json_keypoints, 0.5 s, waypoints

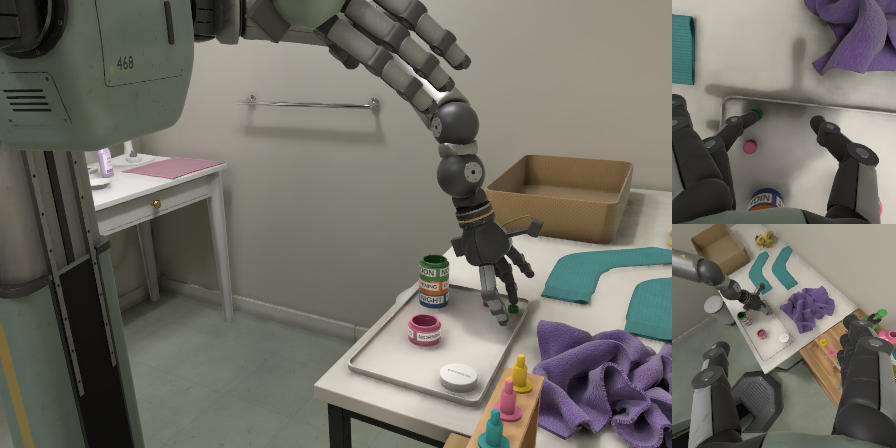R 499 -180 444, 50 56 -66, 68 -73 -10, 126, tips 0 -75 145, 23 74 147, 0 74 147, -23 74 147. L 643 160 35, 36 -9 -93, -24 -97 0, 62, tips 0 41 145, 23 -102 129, 0 -39 148, -23 -102 129. Camera 585 -709 473, -24 91 -33, 97 24 -4
{"right": {"points": [439.5, -246.5, 523.3, 449.7, -126.6, 450.8, 549.2, -232.6, 436.6], "thumb": [0.0, -75.3, 145.1], "index": [23.0, 73.6, 146.7], "middle": [0.0, 73.6, 146.7], "ring": [-23.0, 73.6, 146.7]}, "left": {"points": [600.1, 170.9, 146.2, 633.4, 120.2, 34.9, 653.1, 199.3, 34.6], "thumb": [0.0, 40.5, 144.9], "index": [23.0, -102.2, 129.3], "middle": [0.0, -38.7, 147.7], "ring": [-23.0, -102.1, 129.1]}}

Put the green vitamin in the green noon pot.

{"right": {"points": [438.7, -246.4, 523.6, 449.0, -126.6, 451.1, 548.5, -232.6, 437.1]}, "left": {"points": [607.9, 199.4, 160.2, 641.1, 148.3, 49.1, 660.6, 227.1, 48.4], "thumb": [0.0, 41.3, 144.3], "index": [23.0, -102.3, 130.0], "middle": [0.0, -38.7, 146.7], "ring": [-23.0, -102.2, 129.0]}}
